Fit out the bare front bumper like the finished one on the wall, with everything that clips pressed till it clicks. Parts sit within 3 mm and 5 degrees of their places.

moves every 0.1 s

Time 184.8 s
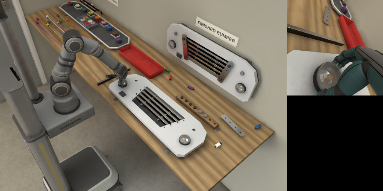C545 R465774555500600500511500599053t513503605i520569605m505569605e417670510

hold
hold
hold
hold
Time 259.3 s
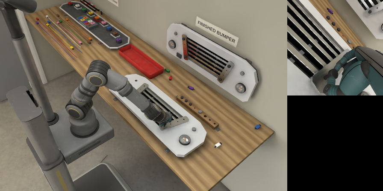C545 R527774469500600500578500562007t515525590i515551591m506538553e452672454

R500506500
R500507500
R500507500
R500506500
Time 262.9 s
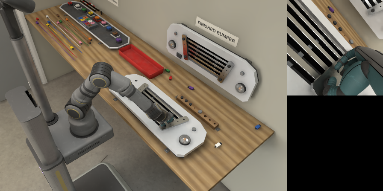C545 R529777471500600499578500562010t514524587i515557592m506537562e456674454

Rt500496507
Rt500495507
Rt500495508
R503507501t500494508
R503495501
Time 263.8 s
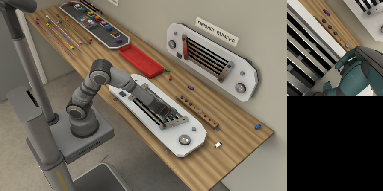C545 R532771475499600499580501561020t514515596i514559592m506537562e455673458

R552490564500511500500t500504495
R556497569500511500500
R556499570500511499500t500502497
R553500567500511499500
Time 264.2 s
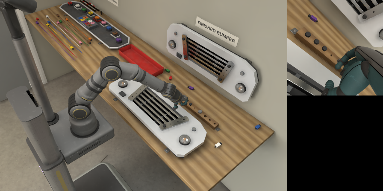C545 R551768498499600500587501550017t514519591i514559592m506537562e464680472

R545500558500510499500
R535500545500508499500
R523499530
R513500516
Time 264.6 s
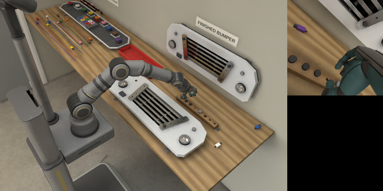C545 R564767514499600500591501541016t514519590i514559592m506537562e470692485

R505500506500501499500
hold
hold
hold
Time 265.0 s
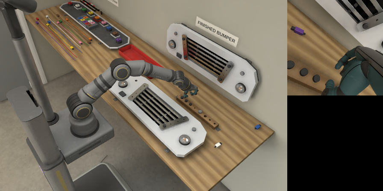C545 R565767516500600500591500540016t514519590i514559592m506537562e471694486

R503512501
R506525502
R510540503
R511548503
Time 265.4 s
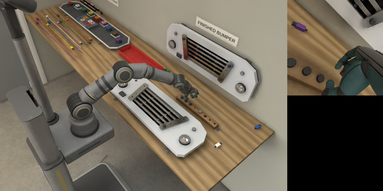C545 R567776516500600500591500540016t514519590i514559592m506537562e473698487

R508546502
R504538501
R501523500
hold
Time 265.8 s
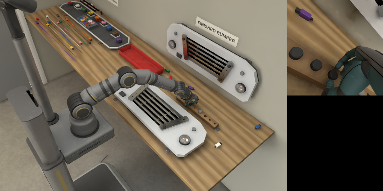C545 R569787517500600500591500540016t514519590i514559591m506537562e478706487

hold
R499503499500500500500
hold
hold
Rt500501500
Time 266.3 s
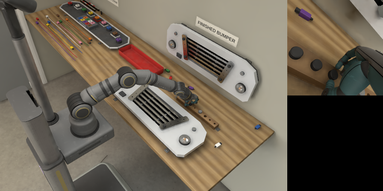C545 R569787517501600500591499540016t514519590i514559591m506537562e478706487

Rt500504500i500496501
hold
Rt500504501
R499503500t501503500i501496500
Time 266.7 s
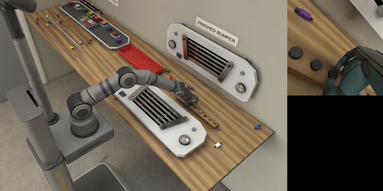C545 R569787517501600500591499540011t514523590i514556591m506537562e478706487

Ri501496500
Ri501496501
Rt500497500i500496500
Ri500496500
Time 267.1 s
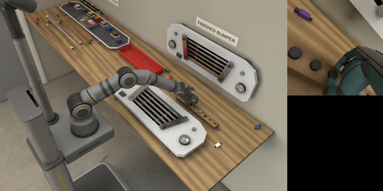C545 R569787517501600500592499540010t515522590i515554591m506537562e478706487

Ri500495500
hold
hold
Ri501495500
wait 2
Ri501495500
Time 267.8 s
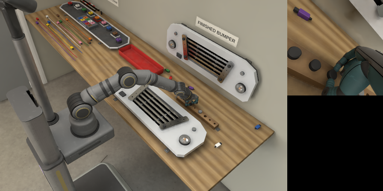C545 R570787517501600500592499540010t515521590i515551592m506537562e478706487

hold
Ri500495500
Ri500494500
hold
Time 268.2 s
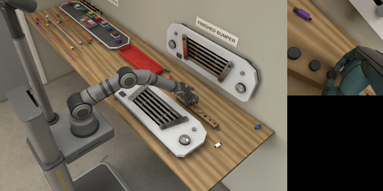C545 R570787517501600500592499540010t514521590i515550592m506537562e478706487

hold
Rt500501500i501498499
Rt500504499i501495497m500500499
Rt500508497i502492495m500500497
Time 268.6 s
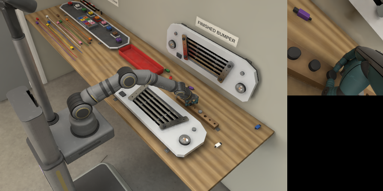C545 R570787517501600500592499540009t515521590i515550592m506537562e478706487

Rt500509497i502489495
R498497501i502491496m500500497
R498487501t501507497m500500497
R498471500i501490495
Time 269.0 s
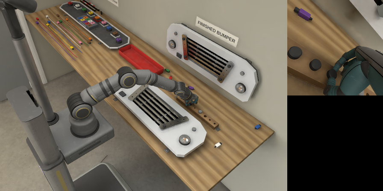C545 R569786517500600500592500540006t514524591i517550592m506537558e477706487

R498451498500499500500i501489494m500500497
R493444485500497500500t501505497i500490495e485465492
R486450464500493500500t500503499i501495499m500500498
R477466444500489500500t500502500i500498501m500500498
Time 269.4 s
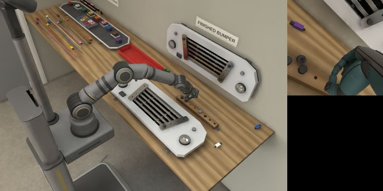C545 R567771513500600500590500543000t515529588i517540588m506537555e473695484

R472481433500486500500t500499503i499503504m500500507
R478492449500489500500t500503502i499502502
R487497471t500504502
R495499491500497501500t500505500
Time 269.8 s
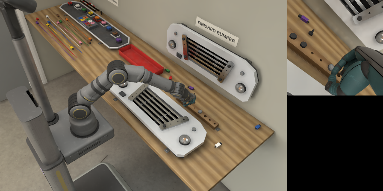C545 R560766495501600500584499554000t515531591i516543591m506537561e469685471

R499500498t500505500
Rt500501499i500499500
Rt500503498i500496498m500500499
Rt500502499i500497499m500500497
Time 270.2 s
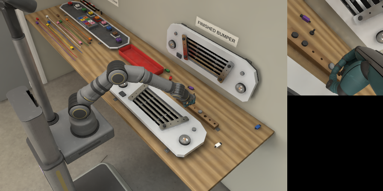C545 R560766495500600500584500555000t515533590i516543591m506537562e469685470

R498500508500499500500t500502499
R496500518500498500500m500500497
R492501536500497500500
R488502551500495500500m500500498
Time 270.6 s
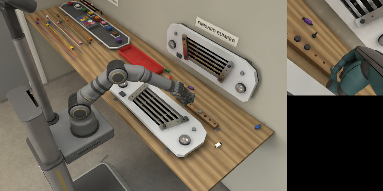C545 R558766500500600500583500556000t515533590i516542591m506537559e469685472

R485503562500494500500
R484503566500494500500
R487505556500495500500
R490508540500496500500
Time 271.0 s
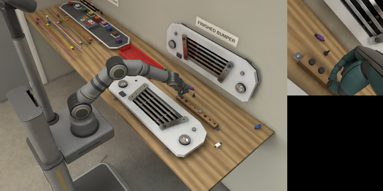C545 R554767520500600500579500561000t515533590i516542591m506537557e468686481

R495508522
hold
R499502504
hold
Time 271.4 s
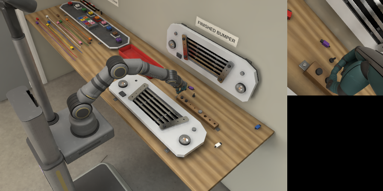C545 R553769525500600500578500563000t515533590i516542591m506537557e468688483

hold
hold
B502500500
B512500500
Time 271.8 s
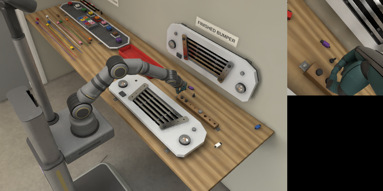C545 R553769526500600500578500563000t515533590i516542591m506537557e468688483

B528500500
Ri500499499 B543500500
B549500500
B546500500
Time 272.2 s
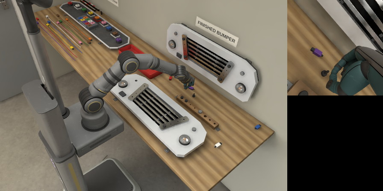C545 R567770537500600500578500563000t514533590i516543591m506537557e480688493

B536500500
B519500500
hold
hold
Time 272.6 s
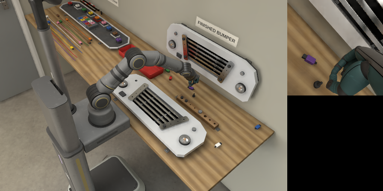C545 R572769541500600500578500563000t514533590i516543591m506537557e488688499

hold
hold
hold
hold
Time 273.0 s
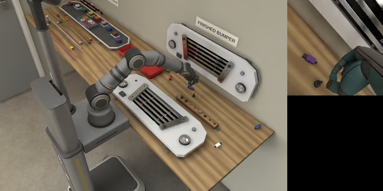C545 R572769541500600500578500563000t514533590i516543591m506537557e488688499

R502510501
R504522503
R507538506
R509547507
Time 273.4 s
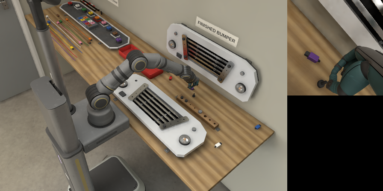C545 R574777542500600500578500563000t514533590i516543591m506537557e490691499

R508546504
R508538500
R507524495
R508512492
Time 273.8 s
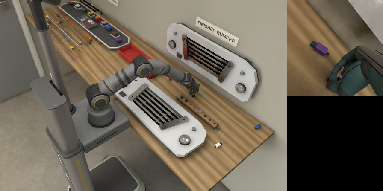C545 R576789543500600500578500563000t514533590i516543591m506537557e496700500

R509504489
R509500489
R509499488
R509499488
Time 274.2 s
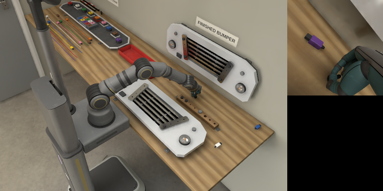C545 R579790539500600500578500563000t514533590i516543591m506537557e497702498

R509497489
R509494489
R505483491
R500470494t501505497i501495497
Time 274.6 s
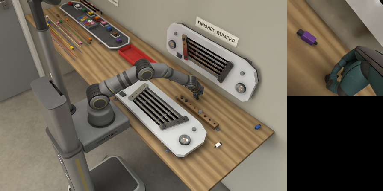C545 R582787535500600500578500563000t514533590i516543591m506537557e498702496

R494456496t502508495i502492495m500500499
R490449497t502509495i502491495m500500497
R490452497
R491462497t501509495
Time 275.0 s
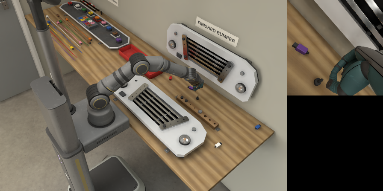C545 R579771534500600500578500563000t515534590i516541591m506537555e493693495

R494476498m500500498
Rm500501498
Rt501508496i501494496
Rt500502499i500499499m500500498
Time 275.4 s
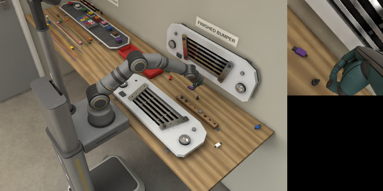C545 R578767534500600500578500563000t515534590i517542591m506538553e490689495

Rt500501499m499500500
Ri500500499m500499502
Rt501500500i500501501
Rt500494506i498510509
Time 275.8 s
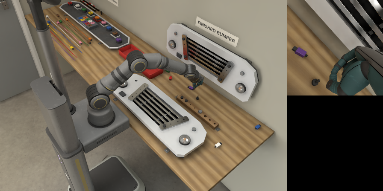C545 R578767534500600500578500563000t515533590i516543592m506537554e490689495

Rt499478514i496528515m500500504
Rt498466514i497541511m499500505
Rt497463507i499538503m499501506
Rt500474501i500523498m500500505
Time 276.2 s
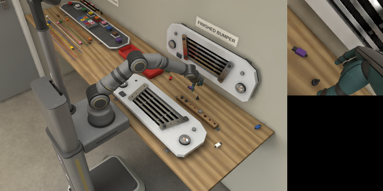C545 R578767534500600500578500563049t513499605i513585605m505537560e490689495

Rt500486498i500509498
hold
hold
Rt500507501i500491502
Rt500513501i500486502
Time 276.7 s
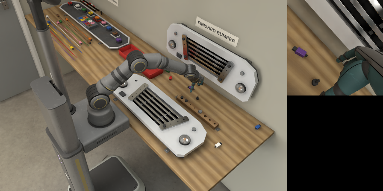C545 R578767534500600500578500563055t513493604i513585605m506537562e490689495

Rt500515501i500484501
Rt500512500i500488500
Rt500511500i500489500
hold
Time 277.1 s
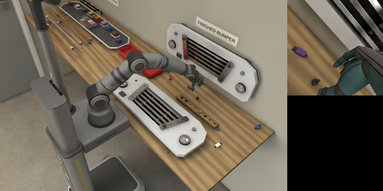C545 R578767534500600500578500563032t513508605i513569605m506537562e490689495

Rt500506500i500494500
Rt500501500i500498500
Rt500503500i500496500
Rt500503500
Rt500504500
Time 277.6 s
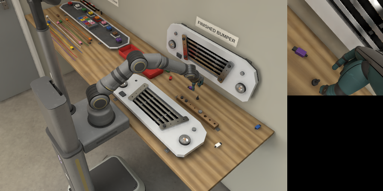C545 R578767534500600500578500563025t513513605i513563605m506537562e490689495

Rt500504499i500495499
R501502500498500498500t499500500i499500500
R502509501491500493500t500501500i500501500
R503517503482500486500
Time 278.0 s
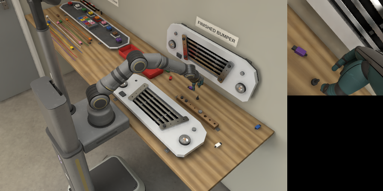C545 R578768534502600497578500563021t513515604i512562605m506537562e490689496

R504526505473500479500t500501500
R504531506468500475500
R505533506466500472500
R506531506467499472500
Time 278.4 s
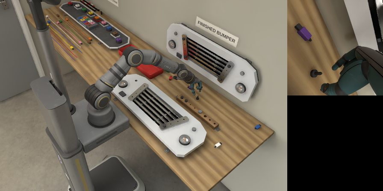C545 R580776534521593471578502562021t513516604i513563605m506537562e484695515

R506529506473499476500
R505526506481499482500
R503524504
R501521502495499495500
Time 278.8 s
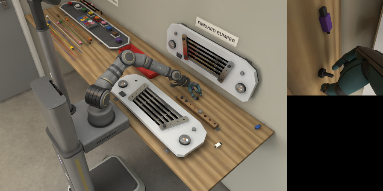C545 R582787535543572446578500562021t513516604i513563605m506537562e474715533

R500514500
hold
hold
hold
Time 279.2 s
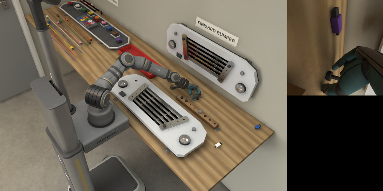C545 R582790536545571445578500563021t512516604i513563605m506537562e474718534

Rt500504500i500496500
Rt500505500i500495500
hold
Rt501505500i500494500
Rt501504500i500494500
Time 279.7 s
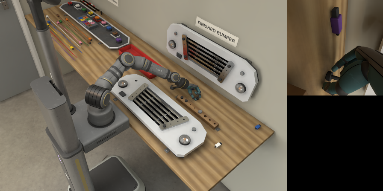C545 R582790536545571445578500563015t512520604i512559606m506537562e473718534

Rt501504500i501494500
Rt501504500i501493500
Rt501504500i501493500
Rt501504500i501492500
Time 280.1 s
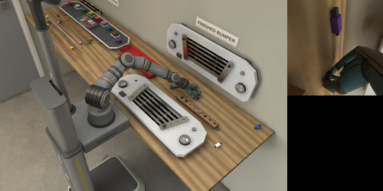C545 R582790536545571445578500563008t512524605i512554606m506537562e473718534

Rt500505500i501491499
R500502499t500501499i501494498
Rt501505498i502491497m500500499
Rt501510497i502487496m500500497
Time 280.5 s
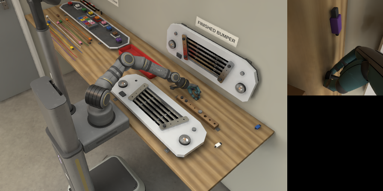C545 R582790536545571445578499563007t512525604i513552606m506537562e473718534

Rt501512497i502487496
R500500499501500502500t501511497m500500497
R500495498504500505500i502486495m500500497
R499490498510501509500
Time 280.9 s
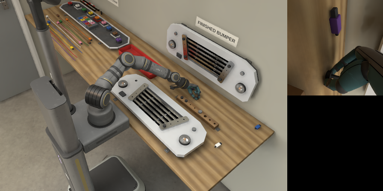C545 R582790536544572446578500563005t513526604i513551606m506537558e474717533

R499489497517501514500i502487496m500500497
R498490498524500519500t501506498i502492497
R498491499529500523500m500500498
R499490500532499525500t501509498i502490497m500500498e546469419
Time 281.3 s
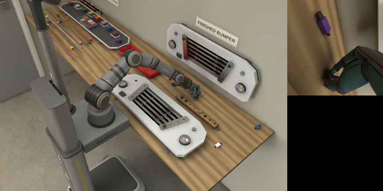C545 R581789535528589464578501562006t513525604i514550606m506537556e485702518

R500489501534499526500t501511497m500500498
R500490500535499527500t501512497i501489497
R500493499535499527500i501488496m500501498
R499496498535500527500
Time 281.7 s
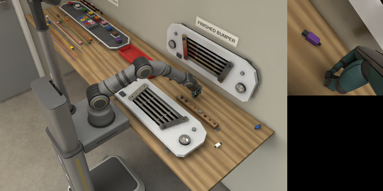C545 R579787537499600499578501563005t513526604i513550606m506537554e498700494

R499499498535500527500
R498501498535500527500
R498504498533500525500
R498506497528500522500
